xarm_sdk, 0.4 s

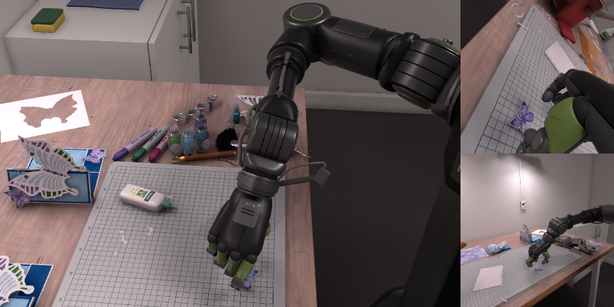R 433 -191 29, 7 -10 -99, 86 51 0, 30, tips 18 20 98, 19 82 97, 6 50 70, -12 46 64, -26 43 58. Camera 780 186 676, -50 -59 -63, -76 65 0
arm.set_servo_cartesian([433.0, -190.6, 28.9, 179.7, 7.0, 120.4])
arm.set_gripper_position(302)
arm.move_thumb(18.4, 19.8, 98.0)
arm.move_index(19.0, 81.7, 97.0)
arm.move_middle(6.1, 49.7, 70.5)
arm.move_ring(-12.1, 46.3, 63.6)
arm.move_little(-26.1, 43.4, 57.8)

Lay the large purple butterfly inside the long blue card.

arm.set_servo_cartesian([430.7, -188.7, 20.7, 179.7, 7.0, 118.0])
arm.set_gripper_position(311)
arm.move_thumb(18.4, 18.6, 97.9)
arm.move_index(18.7, 82.0, 96.8)
arm.move_middle(6.1, 50.1, 70.9)
arm.move_ring(-12.1, 46.3, 63.7)
arm.move_little(-26.1, 43.6, 57.4)
